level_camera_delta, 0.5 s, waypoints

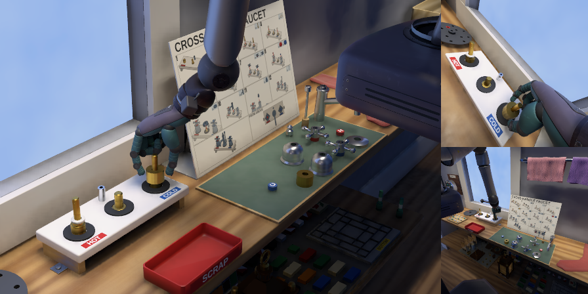R -119 643 1126, -3 100 -9, -98 -1 22, 23, tips 7 21 124, 23 73 126, 6 45 66, -10 41 59, -22 41 53. Base. Camera 734, 1 47 88, 100 -1 0

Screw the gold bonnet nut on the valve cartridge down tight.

R500500500500500500477t497519500i506482498m500500503r500500503l501500501 B500501500
